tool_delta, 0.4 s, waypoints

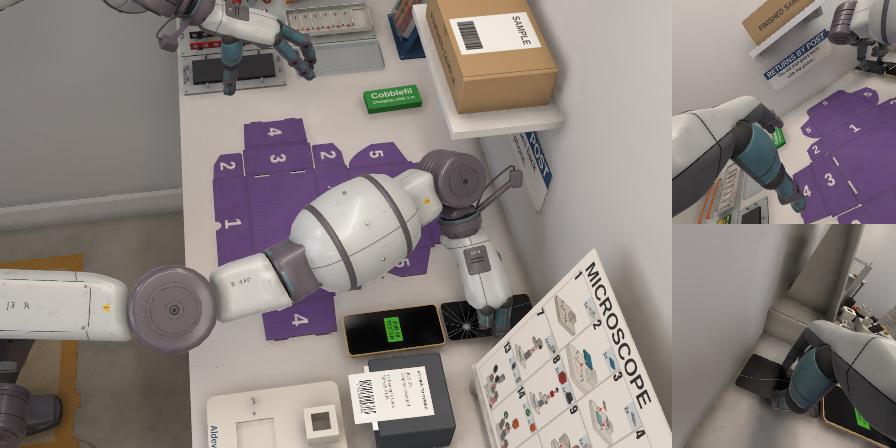R 254 1103 634, 20 98 1, 14 -2 -99, 29, tips 22 23 153, 22 89 154, 9 55 79. L -116 951 1018, 19 98 3, -97 19 -13, 119, tips 21 14 152, 30 -130 154, 6 -130 154. Base. Camera 1132, 0 81 59, 100 0 0

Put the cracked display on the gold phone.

R466501478500500500485t500508499i501492499m500501499 L500500500
